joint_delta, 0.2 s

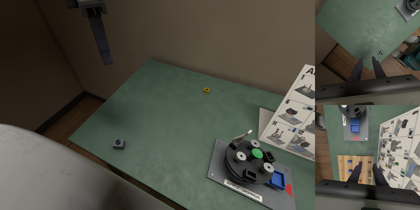R joints 110 65 -104 89 -82 94 -60, 473 -417 183, 0 1 -100, 99 -14 0, 41. L joints 121 63 -93 103 -70 111 6, 400 329 307, 0 0 -100, -61 -79 0, 36. Torso joints 396. Base. Camera 140 35 512, 59 29 -76, 44 -90 0

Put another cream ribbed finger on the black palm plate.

R509511466420492488365500 L501499500499501501500500 T499 B500500500
